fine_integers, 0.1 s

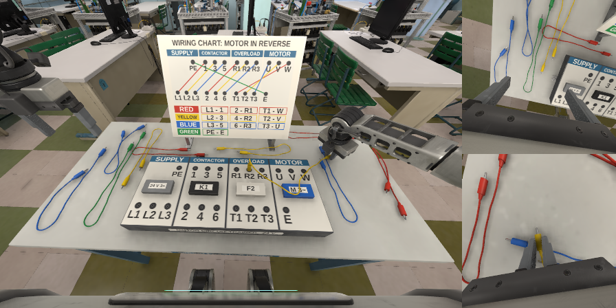R 507 -394 23, 16 -31 -94, -89 -45 0, 13. L 410 400 236, 0 0 -100, 0 -100 0, 110. Base. Head 0 50. Camera 117 0 494, 64 0 -77, 0 -100 0
50707,-39425,2301,24954,-15296,4419,1280,41029,39993,23627,31411,3,6,11000,0,0,0,-1,8730

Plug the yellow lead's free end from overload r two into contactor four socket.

50709,-39443,2309,24936,-15301,4435,998,41029,39989,23632,31412,2,5,11000,-4,0,0,-26,8719
